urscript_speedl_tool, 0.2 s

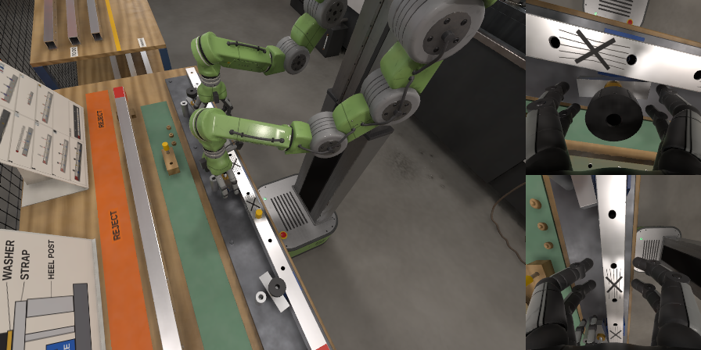R -125 654 691, 0 100 1, 91 0 40, 55, tips 19 -36 146, 18 35 146, -18 35 146, -18 -36 146. L -83 699 449, 5 100 2, 57 -1 -82, 125, tips 18 69 146, 18 -71 147, -18 -60 147, -18 60 147. Base. Camera 752, 7 83 56, 100 -8 0

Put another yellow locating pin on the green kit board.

speedl(in_tool([0.000, 0.000, 0.000, 0.00, 0.00, 0.00]), a=5) # right
rq_move(142) # right
set_thumb([0.000, 0.000, 0.000]) # right
set_index([0.000, 0.000, 0.000]) # right
set_middle([0.000, 0.000, 0.000]) # right
set_ring([0.000, 0.000, 0.000]) # right
speedl(in_tool([0.001, 0.001, -0.006, 0.00, 0.00, 0.00]), a=5) # left
rq_move(20) # left
set_thumb([0.000, -0.023, 0.000]) # left
set_index([0.000, 0.015, 0.001]) # left
set_middle([0.000, 0.000, 0.000]) # left
set_ring([0.000, 0.000, 0.000]) # left
set_base([0.000, 0.000, 0.00])
